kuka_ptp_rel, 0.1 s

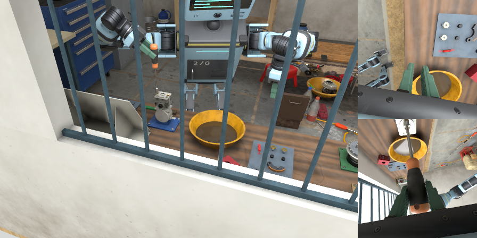R joints 144 61 -74 86 -45 87 -38, 514 -275 358, 15 76 -64, -98 20 0, 33. L joints 144 32 -92 74 104 -103 -76, 596 219 213, 1 0 -100, 87 -50 1, 16. Torso joints 305. Base. Camera 1619 -160 846, -80 -1 -60, -1 100 -1

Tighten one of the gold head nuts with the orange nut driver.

R: PTP_REL {A1 0.37, A2 -0.68, A3 -0.18, A4 -0.16, A5 -0.61, A6 0.47, A7 0.55}
R: GRIP(0.3)
L: PTP_REL {A1 0.01, A2 -0.07, A3 -0.01, A4 -0.02, A5 0.00, A6 -0.01, A7 0.04}
